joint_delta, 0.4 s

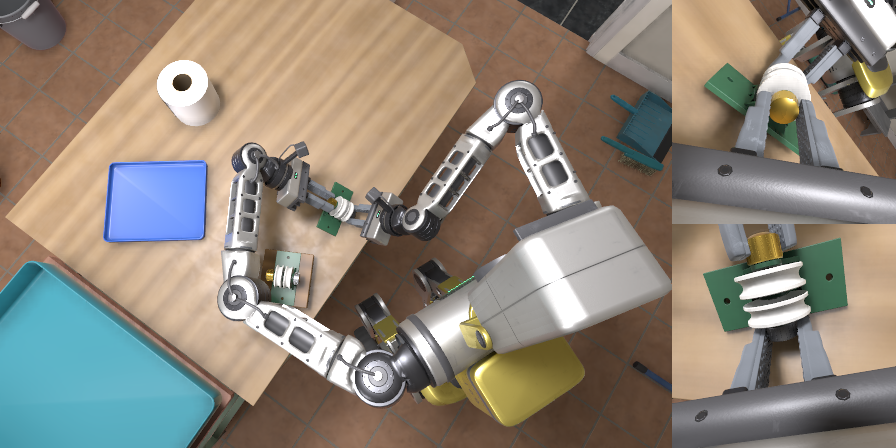R joints 94 13 -108 127 -142 69 91, 363 75 27, 54 42 -73, 61 -79 0, 24. L joints 74 33 -76 69 -48 105 -70, 414 114 65, -66 -53 -53, -75 51 42, 24. Torso joints 415. Base. Camera 189 229 1026, 17 -10 -98, -51 -86 0

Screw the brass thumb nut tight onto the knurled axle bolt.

R499502500500499496499477 L491499517503488505416476 B500500500
